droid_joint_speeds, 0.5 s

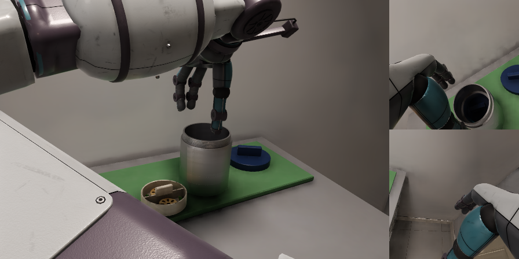R joints 119 51 -38 119 -106 115 -128, 645 -255 329, 0 0 -100, 100 0 0, 119, tips 21 -14 152, 30 130 154, 6 130 155. L joints 145 61 -93 118 65 -94 80, 729 304 189, 4 5 -100, -89 -45 -6, 98, tips 21 2 153, 30 -117 155, 6 -115 154. Torso joints 291. Base. Camera 79 342 423, 92 -4 -39, -2 -100 5

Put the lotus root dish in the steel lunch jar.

[0.00, 0.00, 0.00, 0.00, 0.00, 0.00, 0.00, 0.00, 0.000, 0.000, 0.000, 0.000, 0.000, 0.000, 0.000, 0.000, 0.000, -0.02, 0.26, 0.05, 0.18, 0.01, 0.03, -0.07, 0.51, 0.000, -0.033, 0.000, 0.000, 0.035, 0.000, 0.000, 0.035, 0.000, 0.000, 0.000, 0.000, 0.000]
